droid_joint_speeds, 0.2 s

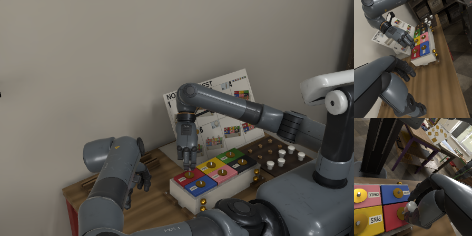R joints 72 26 -46 71 106 -105 -82, 552 3 142, 0 0 -100, -81 59 0, 20, tips 17 27 124, 25 64 125, 6 64 125, -14 42 56. L joints 90 116 -83 136 125 -51 -28, 439 262 209, 1 0 -100, -52 85 0, 66, tips 17 -6 124, 27 -88 125, 6 -88 125, -13 -40 67. Torso joints 590. Base. Camera -333 623 936, 73 -47 -50, -54 -84 0

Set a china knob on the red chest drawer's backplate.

[0.01, -0.09, -0.05, -0.11, -0.05, 0.02, -0.08, 0.94, 0.000, 0.000, 0.000, 0.000, 0.000, 0.000, 0.000, 0.000, 0.000, 0.000, 0.000, 0.000, -0.01, 0.01, -0.02, -0.02, 0.03, 0.00, -0.05, 0.31, 0.000, 0.000, 0.000, 0.000, 0.000, 0.000, 0.000, 0.000, 0.000, 0.000, 0.000, 0.000, 0.000, 0.000, 0.000, 0.00]
